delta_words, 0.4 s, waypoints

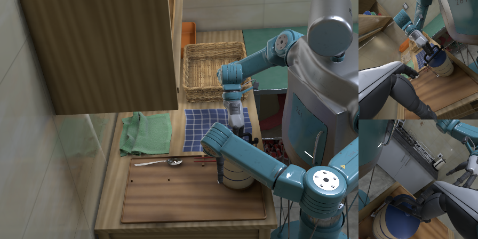R 123 1015 1133, -1 100 0, -3 0 -100, 0, tips 13 43 123, 21 50 125, 4 50 124. L 41 947 944, 0 100 0, 16 0 -99, 96, tips 15 12 123, 21 -104 125, 4 -106 125. Base. Camera 1221, -5 63 78, 100 7 0

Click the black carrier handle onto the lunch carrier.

R down 3 ccw 1 tipright 1t502513495i500491496m500497498 L right 1 tipaway 0t500500500i500499500m500501500 B500500500
